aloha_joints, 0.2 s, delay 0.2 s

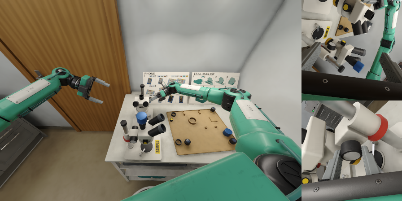R joints 72 46 -91 72 -24 61 -51, 672 -187 171, -2 93 -37, 69 -25 -68, 36. L joints 81 37 -77 76 -41 77 -151, 646 95 327, -29 -81 -50, 9 -55 83, 110. Torso joints 714. Base. Camera 137 -26 691, 70 -22 -68, -30 -95 0
[1.411, 0.647, -1.353, 1.327, -0.722, 1.344, -2.636, 1.00, 1.252, 0.799, -1.581, 1.248, -0.412, 1.056, -0.897, 0.33, 0.714, 0.000, 0.000, 0.000]

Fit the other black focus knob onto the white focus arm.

[1.413, 0.647, -1.352, 1.328, -0.722, 1.345, -2.634, 1.00, 1.271, 0.779, -1.610, 1.244, -0.392, 1.041, -0.901, 0.23, 0.713, 0.000, 0.000, 0.000]
